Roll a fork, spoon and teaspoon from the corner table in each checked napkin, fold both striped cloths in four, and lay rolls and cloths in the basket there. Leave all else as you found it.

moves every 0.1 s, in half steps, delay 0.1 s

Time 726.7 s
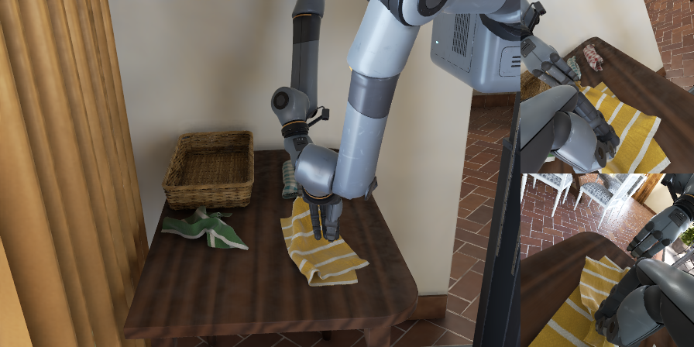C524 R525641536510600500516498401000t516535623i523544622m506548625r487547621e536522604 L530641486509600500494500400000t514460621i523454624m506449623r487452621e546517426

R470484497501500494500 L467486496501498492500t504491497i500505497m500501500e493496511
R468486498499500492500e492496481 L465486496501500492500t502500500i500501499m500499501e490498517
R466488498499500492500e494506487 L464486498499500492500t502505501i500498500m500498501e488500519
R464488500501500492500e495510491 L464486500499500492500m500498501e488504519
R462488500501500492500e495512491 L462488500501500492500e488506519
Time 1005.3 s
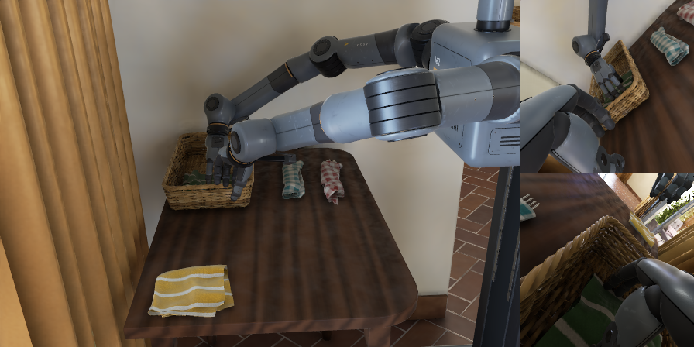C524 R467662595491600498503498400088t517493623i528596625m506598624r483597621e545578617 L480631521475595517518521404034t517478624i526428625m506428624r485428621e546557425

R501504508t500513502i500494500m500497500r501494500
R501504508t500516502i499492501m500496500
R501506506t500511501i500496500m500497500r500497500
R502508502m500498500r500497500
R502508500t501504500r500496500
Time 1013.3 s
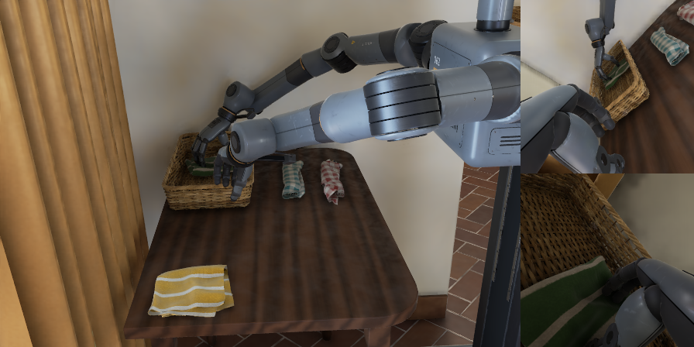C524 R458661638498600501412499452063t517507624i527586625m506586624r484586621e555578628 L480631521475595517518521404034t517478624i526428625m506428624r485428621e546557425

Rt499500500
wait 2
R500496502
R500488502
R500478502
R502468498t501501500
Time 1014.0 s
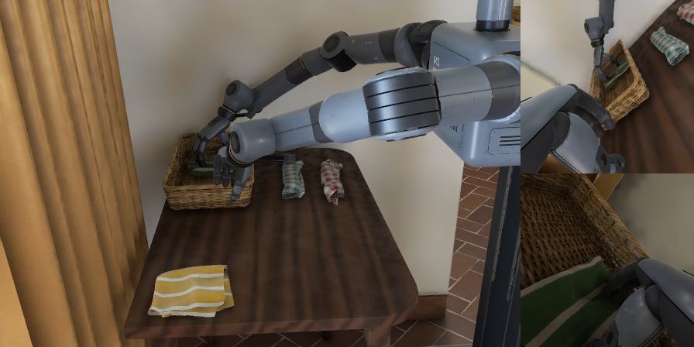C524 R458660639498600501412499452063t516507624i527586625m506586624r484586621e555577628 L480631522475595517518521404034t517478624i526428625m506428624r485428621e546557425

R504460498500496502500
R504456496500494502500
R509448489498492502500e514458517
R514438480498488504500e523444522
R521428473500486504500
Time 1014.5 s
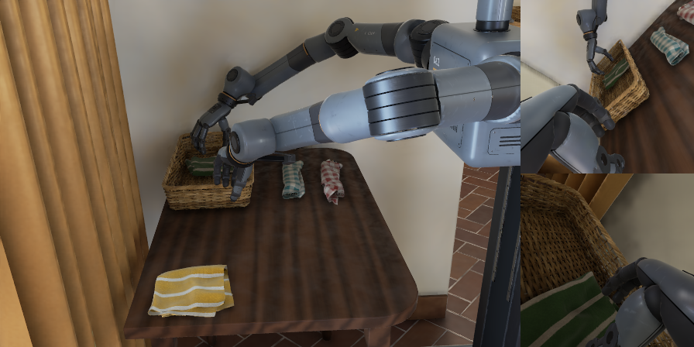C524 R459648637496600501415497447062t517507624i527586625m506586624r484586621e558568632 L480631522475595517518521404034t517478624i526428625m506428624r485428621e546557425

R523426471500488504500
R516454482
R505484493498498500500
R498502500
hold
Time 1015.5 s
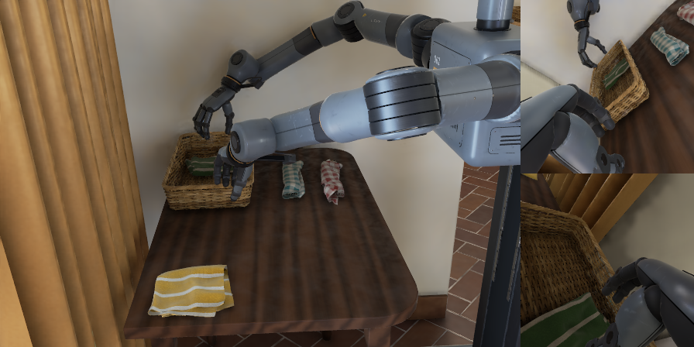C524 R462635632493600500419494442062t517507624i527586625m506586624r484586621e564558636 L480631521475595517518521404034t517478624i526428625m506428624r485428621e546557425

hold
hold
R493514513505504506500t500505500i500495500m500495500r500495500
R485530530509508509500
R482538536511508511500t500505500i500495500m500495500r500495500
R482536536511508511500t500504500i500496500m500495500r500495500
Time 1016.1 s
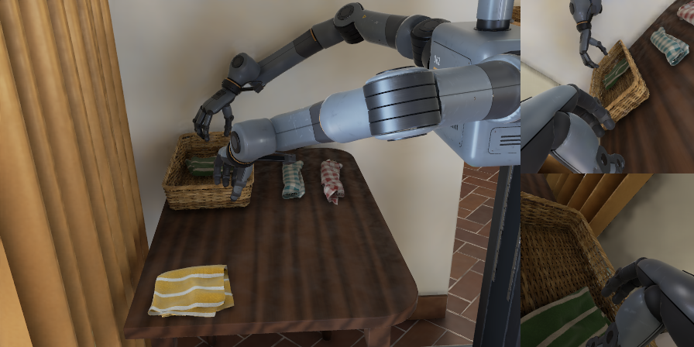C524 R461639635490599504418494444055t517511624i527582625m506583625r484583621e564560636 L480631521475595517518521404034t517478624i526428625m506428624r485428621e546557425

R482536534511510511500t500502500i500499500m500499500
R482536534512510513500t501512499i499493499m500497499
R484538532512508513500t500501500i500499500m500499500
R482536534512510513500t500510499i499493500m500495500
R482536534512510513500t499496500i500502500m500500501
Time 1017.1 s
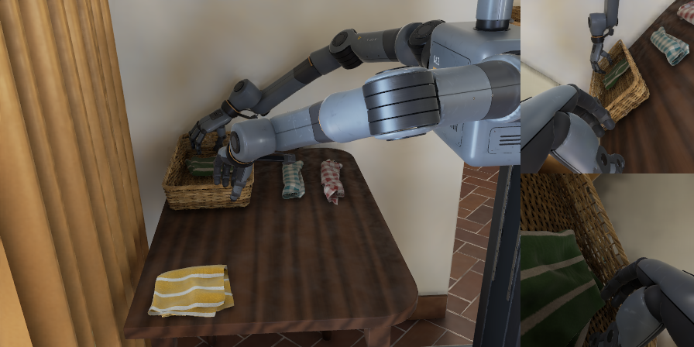C524 R452656652475594523412487454045t516516623i526578624m506578624r485578621e561576634 L480631522475595517518521404034t517478624i526428625m506428624r485428621e546557425

Rt501501500
R502506500t501500500m500499500
R502512498
R502514498
R502514498
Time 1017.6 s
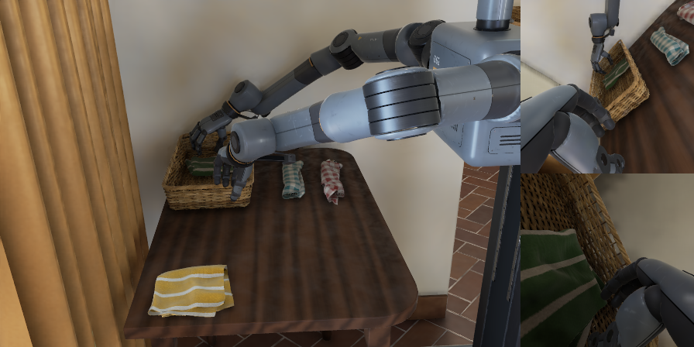C524 R452657652475594523412487454045t517516623i526578624m506577624r485578621e562577634 L480631522475595517518521404034t517478624i526428625m506428624r485428621e546557425

R502514498
R500514498502498500500
R502514498
R502512498
R500508498
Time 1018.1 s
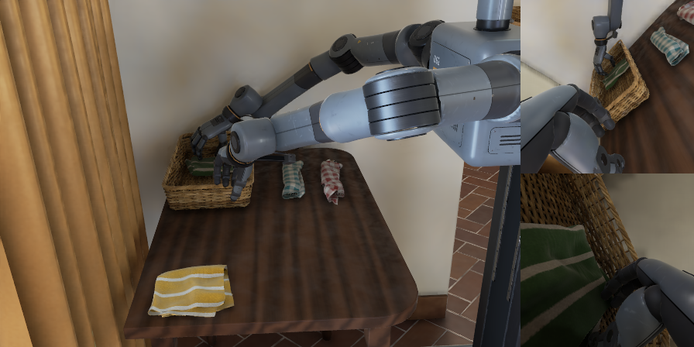C524 R453661651475594524412488453045t517516623i526578624m506577624r485578621e561580633 L480631522475595517518521404034t517478624i526428625m506428624r485428621e546557425

hold
R500506500
Rt501499501
Rt501496501i500503500m500503500r500503500
R498506498t501489500i501508500m500509500r499508500
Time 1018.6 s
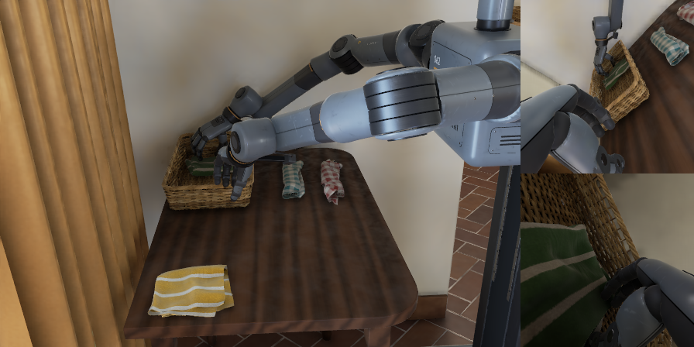C524 R453661651475594524412488454044t516517623i526578624m506577624r485578621e561580633 L480631521475595517518522404034t517478624i526428625m506428624r485428621e546557425

R496506496500500498500t501483500i501511500m500512500r499511500
R494506497t501482499
R494508499t502485499m500504500
R496508498500500498500t502489499
R496508498
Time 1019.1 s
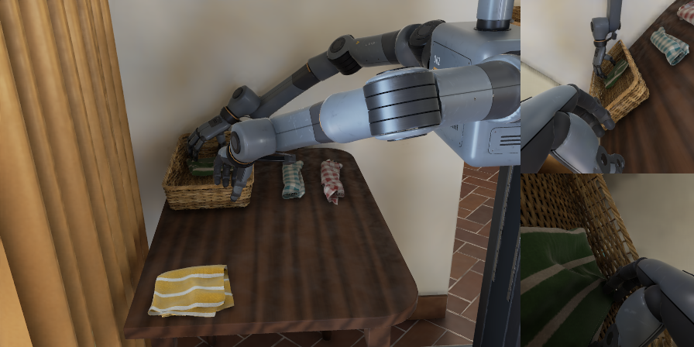C524 R451661650476594524412489453070t516503623i527589624m506589624r484589621e559580631 L480631521475595517518522404034t517478624i526428625m506428624r485428621e546557425

R496506498t503496500
R496506498502502500500t502504501i500497500m500499500r500496500
Rt501512501i499494500m500497500r501493500
Rt501518501i499491500m500496500
Rt501519501i499492500m500496500
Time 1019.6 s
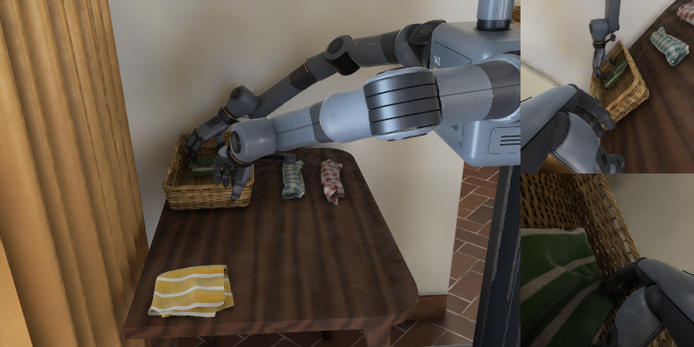C524 R450661650477594526412491454071t516499623i527586624m506588624r484586621e558580630 L480631521475595517518522404034t517478624i526428625m506428624r485428621e546557425

Rt502511500m500496500r500496500
Ri500497500m500496500r501494500
Rt502503499i500498500m500496500r501493500
R498504496498498500500i500498500m500496500r501494500 L500500500
Rt501502500i500498500m500497500r500496500
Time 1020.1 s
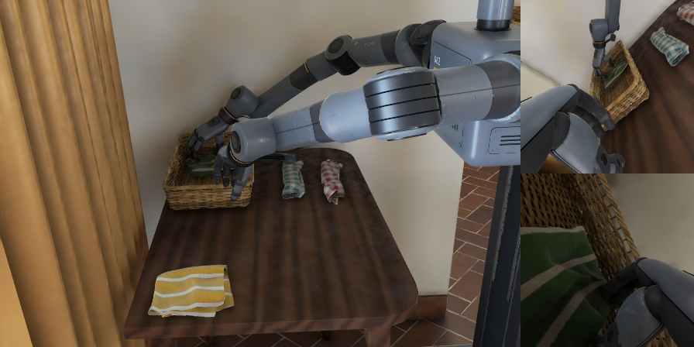C524 R450661650477594526411491454051t515513624i526578624m506582624r485577621e558580630 L480631522475595517518521404034t517478624i526428625m506428624r485428621e546557425

R500504498m500497500r500497500
Rt501501500r500497500
R500502500i500499500
R500500498m500499500
R500494498i500499500r500499500
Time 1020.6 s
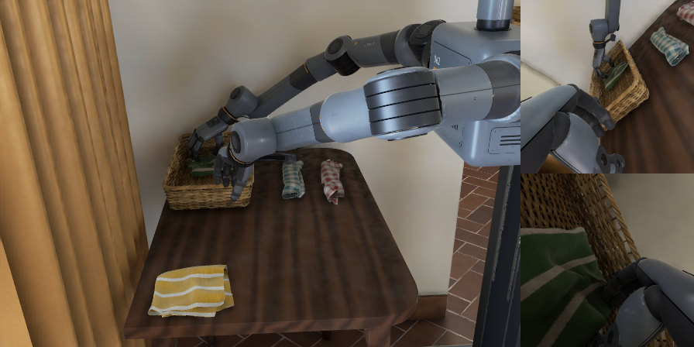C524 R450661650477594525412491454047t515513623i526576624m506578624r485571621e558580630 L480631521475595517518521404034t517478624i526428625m506428624r485428621e546557425

R500488500i500499500m500499500
R500482502 L500500500
R500476502t501500500i500505500m500503500r499510500
R500468502t500494500i501510500m500509500r499515500
R500460502t500490500i501513500m500512500r499516500
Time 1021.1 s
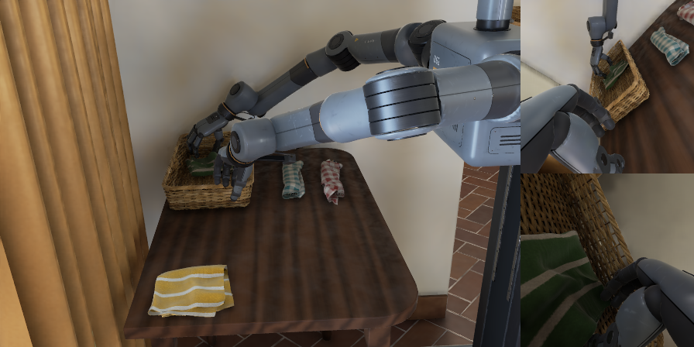C524 R450656650477594525412491454051t517513623i527580625m506581625r485579621e559576632 L480631521475595517518521404034t517478624i526428625m506428624r485428621e546557425

R503456494495492494500r499510500
R508452485493482491500
R519448470493476489500
R531444454492474487500
R541438439490474485500
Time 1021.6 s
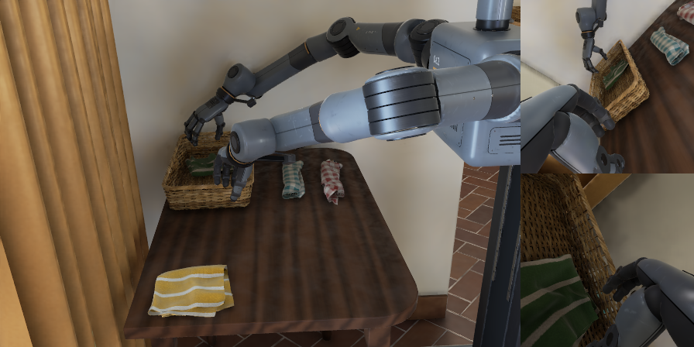C524 R453644645480596518419494442068t516504623i527589624m506589624r484589621e559568633 L480631522475595517518521404034t517478624i526428625m506428624r485428621e546557425

R543440435490474485500
R527462457495484491500
hold
hold
R500502500
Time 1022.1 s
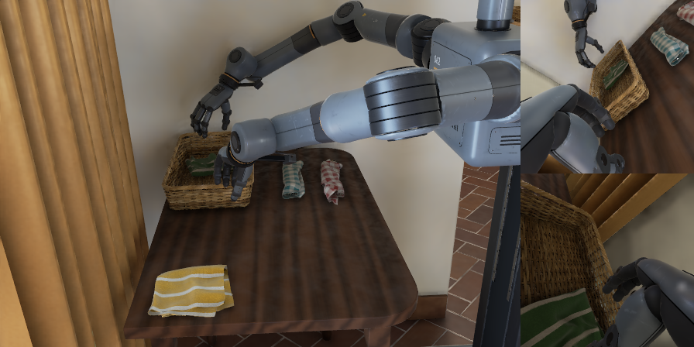C524 R460634634486598511427497431069t516504623i527589624m506589624r484589621e563558635 L480631521475595517518521404034t517478624i526428625m506428624r485428621e546557425

hold
L499500494500498498500t500503500i500497500m500497500r500497500
L486510467497496494500t500509500i501492500m500492500r499492500
L471520439497492488500t500514500i501487500m500487500r499487500
L465524425496490486500t500516500i501485500m500484500r499485500
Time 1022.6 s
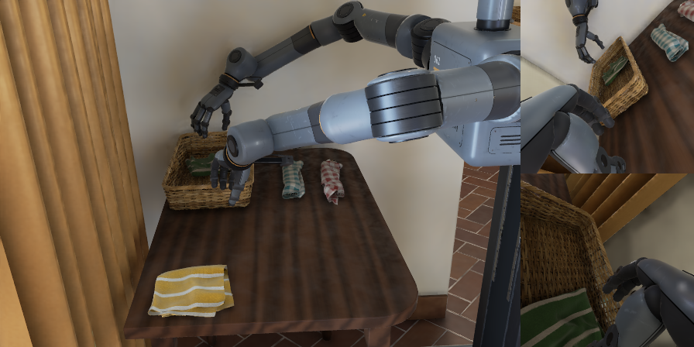C524 R460634634486598511427497431069t516504623i527589624m506589624r484589621e563558635 L478633517477596515521520404045t517484624i526422625m506422625r485422621e546557424

L467522423496490486500i501489500m500489500r499489500
L469522425496490484500e505520491
L467522425494490485500e502516498
L465522425494490487500t500501500e500516500
L467524425494490487500e498516502
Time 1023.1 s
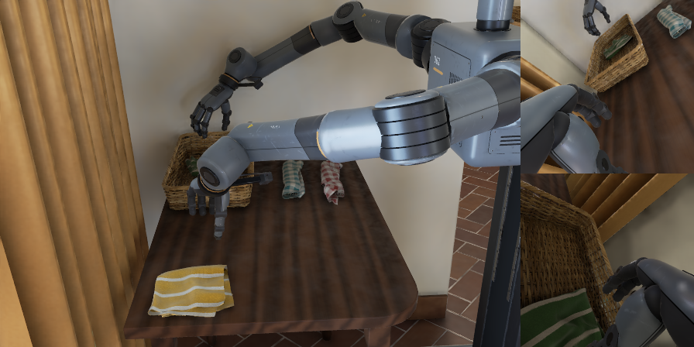C524 R460634634486598511427497431069t516504623i527589624m506589624r484589621e563558635 L469639496490599510532512406072t517498624i528409625m506409625r483409621e548564421

L467524425494490487500
L467522425494490487500
L465522425494490487500
L468522431496490486500
L481514458497494492500
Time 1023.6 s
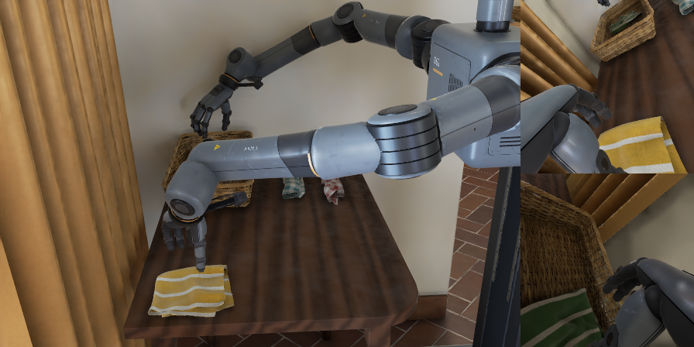C524 R460634634486598511427497431069t516504623i527589624m506589624r484589621e563558635 L460646475503600505542504409072t517498624i528409625m506409625r483409621e547570423

L494504487498498498500
hold
hold
R505494477498492500500t500505500i500496500m500497500r500497500 L500518500t500498500i500503500m500503500r500503500
R511488452498486500500t500511500i499491500m500492500r501492500e504482502 L498538500t500495500i500505500m500505500r500505500e493514513
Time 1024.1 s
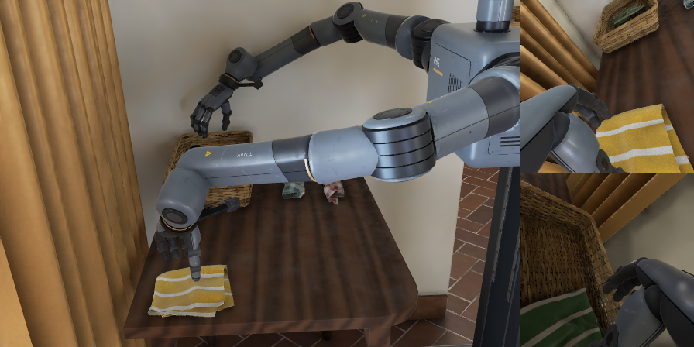C524 R460634634486598510428497431068t516504623i527589624m506589624r484589621e563558635 L459647472505600504543502410072t517498624i528409625m506409625r483409621e545572425

R514486446498484498500t500514500i499487500m500488500r501488500 L500544500
R516486446496484498500t500511500i499489500m500488500r501488500 L500538500i500502500m500501500
R516486446496484498500t501506500i500497500m500499500r501494500 L500532498t501488500i500507500m500503500
R514486448496484498500t500498500i500499500m500499500r500499500 L500526500t500498500i500502500m500501500
R514486448496484498500t500498500r500499500 L500522500t500502500i500499500
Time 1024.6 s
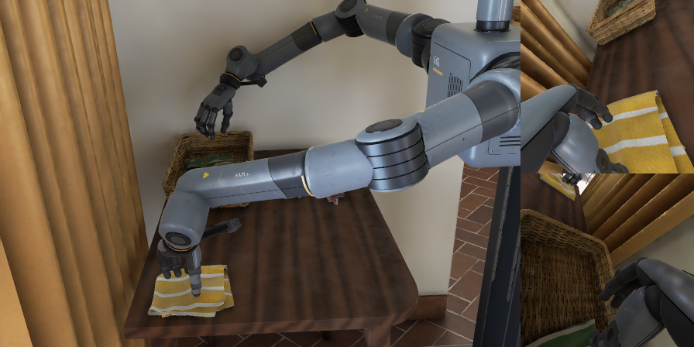C524 R464630619486599505439495421041t517519623i526576625m506578625r485575621e565554636 L459658472505600504543502410056t517488624i527417625m506414625r484413621e544577428

R516486446498484498500t501510498i499493499m500495499 L500518500m500499500
R516486446498484498500t500502500i500498500m500498500 L500514500
R512486450496484500500t500505500i500497500m500498500r500499500 L500510498i500499500
R508492469t499497501i500502500
Ri500501500
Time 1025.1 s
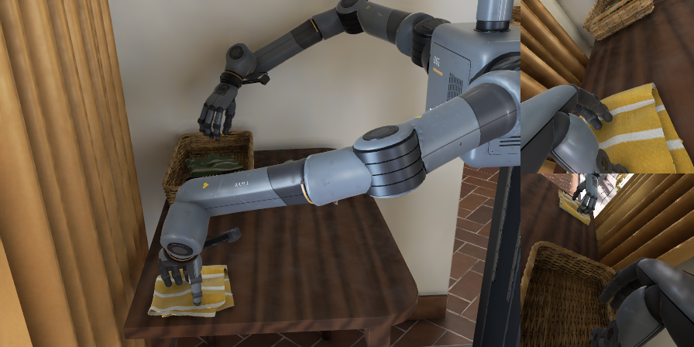C524 R468627605486599500451493413035t517522623i526572624m506574624r485574621e565552636 L459662471505600504543502410062t517492624i527414625m506414625r484413621e544580430

R500500500500500498500 L500500502
R500500502t500499500
hold
R502500498 L502500502
R505500487500496500500 L515498506
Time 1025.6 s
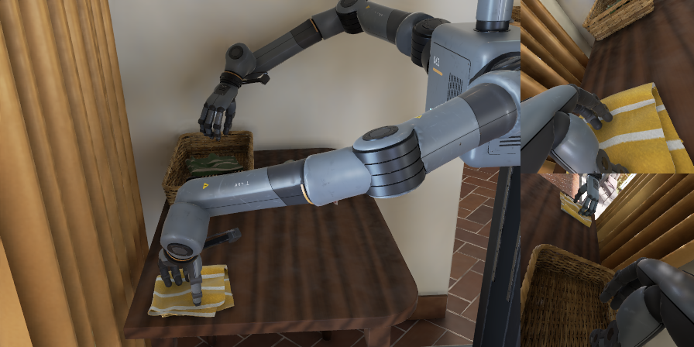C524 R468627604486599500451494413037t517520623i526573624m506574624r485574621e565552636 L459662472505600504543502410062t517493624i527414625m506414625r484413621e544580430

R507500477500492500500 L529500511
R511500473500492500500 L538500512
R511498471500494500500 L540502514e513480472
R509498473500494498500 L538500516
R509500473500492498500 L536500516
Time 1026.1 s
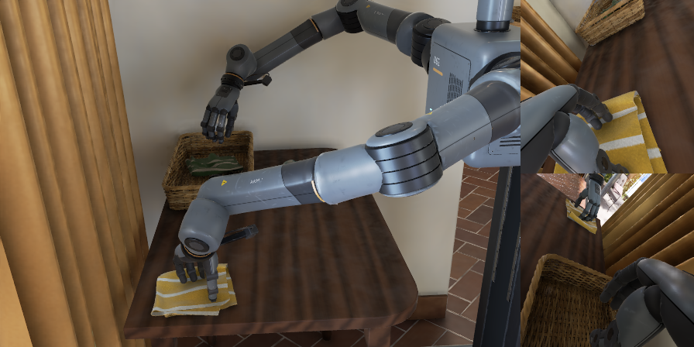C524 R470627598487599499457494410037t517520623i526573624m506574624r485574621e565552635 L467662475505600504543502410062t517493624i527414625m506414625r484413621e547577424

R509502473498492498500 L536502514
R511500471498492500500 L536500514
R511500473500492500500 L536500514
R509498473500492500500 L536500514
R511500471500492498500 L536500516
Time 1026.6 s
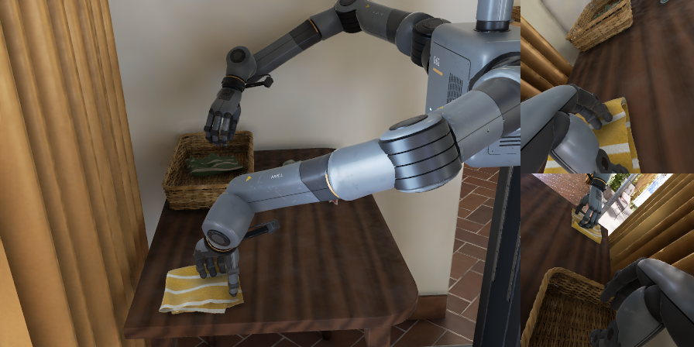C524 R473627590488599498464494407037t517520623i526573624m506574624r485574621e564551635 L477662479505600504543502410062t517493624i527414625m506414625r484413621e551572418

R511500473500492498500 L536500514e511480487
R509500473500494498500e493492495 L536500516e505480489
R509498473500494500500 L536500516e505482493
R511498471500492500500 L536500514
R511502473500492498500 L536502514
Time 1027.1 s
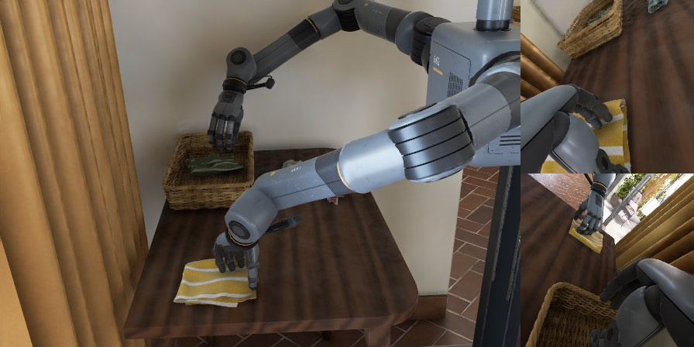C524 R475627582489599497470494405037t517520623i526573624m506574624r485574621e562550633 L487662483505600504543501410062t517493624i527414625m506414625r484413621e554567415

R509500473500492498500 L536500516502500500500
R509500473500492500500 L536500514
R511498471498492500500 L536500514
R511498471498492498500 L536500516
R511500473500492498500 L538502514e504482498
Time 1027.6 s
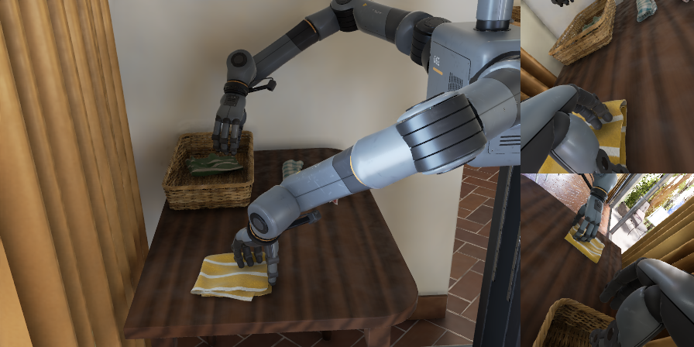C524 R478627574490599495478493403037t517520623i526573624m506574624r485574621e561550632 L497662487504600505544502410062t517493624i527414625m506414625r484413621e556563413

R509500473500494500500 L536502514e504484498
R509500473500494500500 L536500516500500498500e506492495
R509500475500492500500 L536500514e507498493
R506500483 L523502509
hold
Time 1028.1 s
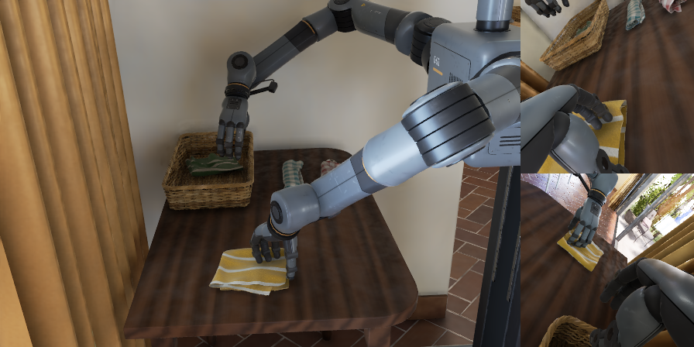C524 R481627567491599495484494401037t517520623i526573624m506574624r485574621e559550631 L506662491505600504544502410062t517493624i527414625m506414625r484413621e557561411

hold
hold
hold
R498510464500500498500i500501500r500499500 L500486500t500498500i500502500m500503500r500503500
R494518428500498498500t501505500i500499500m500499500 L500472500t500492500i499508500m500508500r501509500
R494524414t500501500 L500470500t500489500i499512500m500512500r501512500
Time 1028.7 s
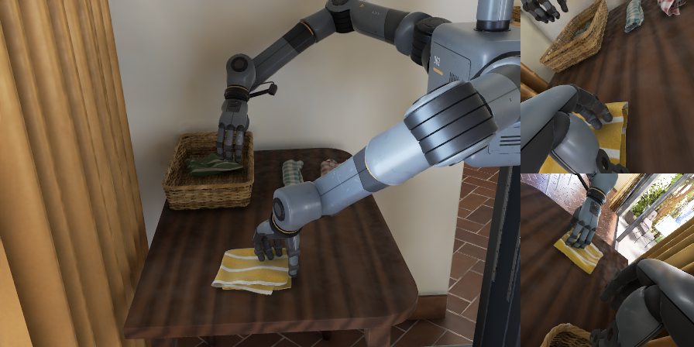C524 R481628562492600495484493401037t517520623i526574624m506574624r485574621e557550629 L506660492505600504544502410060t517492624i527415625m506415625r484415621e558560411

R494524416498498500500t500505499i500498500m500499500 L500478498500502500500t500489500i499510500m500510500r501506500
R495528420498496500500t500498500i500500501 L498486502498512502500t500494499i500503499m500502499r500505500
R495530424 L499494506496520502500t500501500i500502500m500502500r500502500
R497532424498498498500 L497496512494526505500t500501500m500501500r500503500
R498536426 L498498516494530505500t501489498i499507499m500504499
